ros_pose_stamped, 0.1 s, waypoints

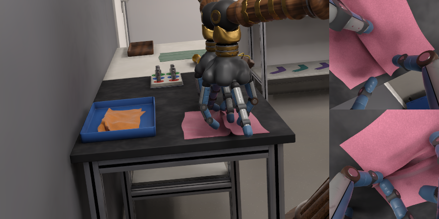R 491 75 816, 3 0 -100, 98 21 3, 0, tips 0 -16 176, 116 0 177, 0 2 173, -117 0 176. L 487 276 836, 4 0 -100, -98 -21 -4, 49, tips 0 35 179, 145 0 159, 0 -34 179, -143 0 161. Base. Camera 644 1527 1255, 1 -96 -28, -100 2 -9
right_pose: {position: {x: 0.4913, y: 0.0751, z: 0.8164}, orientation: {x: 0.628, y: 0.778, z: 0.011, w: 0.013}}
right_gripper: {position: 0.0000}
right_thumb: {thumb_x: 0.0000, thumb_y: -0.0162, thumb_z: 0.1757}
right_index: {index_x: 0.1157, index_y: -0.0001, index_z: 0.1770}
right_middle: {middle_x: -0.0001, middle_y: 0.0017, middle_z: 0.1729}
right_ring: {ring_x: -0.1173, ring_y: -0.0002, ring_z: 0.1762}
left_pose: {position: {x: 0.4866, y: 0.2760, z: 0.8365}, orientation: {x: -0.777, y: 0.630, z: -0.016, w: 0.014}}
left_gripper: {position: 0.0490}
left_thumb: {thumb_x: 0.0000, thumb_y: 0.0349, thumb_z: 0.1793}
left_index: {index_x: 0.1448, index_y: 0.0000, index_z: 0.1586}
left_middle: {middle_x: -0.0001, middle_y: -0.0337, middle_z: 0.1793}
left_ring: {ring_x: -0.1428, ring_y: 0.0000, ring_z: 0.1606}
base: {forward: 0.0000, left: 0.0000, turn_left: 0.000}

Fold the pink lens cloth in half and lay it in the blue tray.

right_pose: {position: {x: 0.4912, y: 0.0751, z: 0.8161}, orientation: {x: 0.628, y: 0.778, z: 0.011, w: 0.013}}
right_thumb: {thumb_x: 0.0000, thumb_y: -0.0123, thumb_z: 0.1736}
right_index: {index_x: 0.1159, index_y: 0.0000, index_z: 0.1769}
right_middle: {middle_x: -0.0001, middle_y: -0.0022, middle_z: 0.1705}
right_ring: {ring_x: -0.1159, ring_y: -0.0002, ring_z: 0.1769}
left_pose: {position: {x: 0.4885, y: 0.2758, z: 0.8376}, orientation: {x: -0.777, y: 0.630, z: -0.014, w: 0.011}}
left_gripper: {position: 0.0519}
left_thumb: {thumb_x: 0.0000, thumb_y: 0.0356, thumb_z: 0.1794}
left_index: {index_x: 0.1455, index_y: 0.0000, index_z: 0.1583}
left_middle: {middle_x: 0.0001, middle_y: -0.0367, middle_z: 0.1797}
left_ring: {ring_x: -0.1457, ring_y: 0.0000, ring_z: 0.1583}
base: {forward: 0.0000, left: -0.0003, turn_left: 0.000}
